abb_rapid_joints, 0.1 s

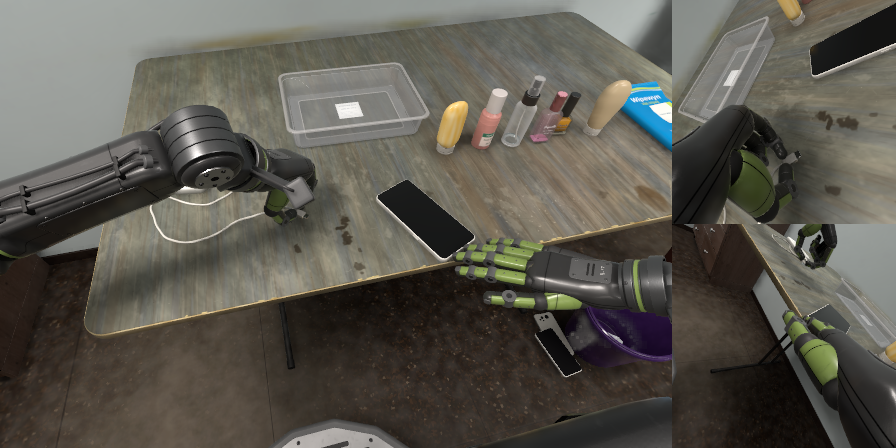R joints 90 118 -117 133 117 -33 -59, 253 -319 707, 12 20 -97, 67 70 23, 30, tips 56 104 74, 26 143 97, 4 154 101, -17 145 97, -40 122 85. L joints 75 24 -79 107 57 -69 39, 456 -40 762, -1 0 -100, -71 71 0, 0, tips 18 -35 107, 18 -56 109, 6 -45 62, -10 -43 56, -22 -42 51. Torso joints 230. Camera 93 -19 1192, 60 -14 -79, -23 -97 0
T_ROB_R: MoveAbsJ [90.0,118.4,-117.5,133.0,116.5,-33.4,-58.6], vmax, fine, tool0;
T_ROB_R: g_MoveTo 30.0;
T_ROB_R: Set_thumb [55.8,103.6,74.3];
T_ROB_R: Set_index [26.4,143.3,97.2];
T_ROB_R: Set_middle [4.1,153.9,100.6];
T_ROB_R: Set_ring [-17.4,144.9,97.5];
T_ROB_R: Set_little [-39.8,122.3,85.5];
T_ROB_L: MoveAbsJ [75.4,23.9,-78.7,107.1,56.8,-68.8,38.6], vmax, fine, tool0;
T_ROB_L: g_MoveTo 0.5;
T_ROB_L: Set_thumb [17.8,-35.0,107.0];
T_ROB_L: Set_index [18.4,-56.0,109.2];
T_ROB_L: Set_middle [6.4,-45.0,62.2];
T_ROB_L: Set_ring [-10.0,-43.0,55.8];
T_ROB_L: Set_little [-21.8,-41.7,50.6];
Set_torso [229.7];

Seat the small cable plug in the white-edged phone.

T_ROB_R: MoveAbsJ [89.8,117.0,-117.9,132.6,115.9,-32.4,-57.7], vmax, fine, tool0;
T_ROB_R: g_MoveTo 29.3;
T_ROB_R: Set_thumb [56.5,103.9,74.6];
T_ROB_R: Set_index [26.8,143.0,97.5];
T_ROB_R: Set_middle [3.9,153.1,101.6];
T_ROB_R: Set_ring [-17.6,145.1,97.3];
T_ROB_R: Set_little [-39.9,122.4,85.4];
T_ROB_L: MoveAbsJ [76.2,17.2,-78.7,96.8,61.1,-64.6,28.0], vmax, fine, tool0;
T_ROB_L: g_MoveTo 0.1;
T_ROB_L: Set_thumb [21.5,-59.6,90.1];
T_ROB_L: Set_index [24.4,-32.2,90.0];
T_ROB_L: Set_middle [6.4,-44.7,62.4];
T_ROB_L: Set_ring [-10.3,-42.5,56.0];
T_ROB_L: Set_little [-21.4,-41.7,50.5];
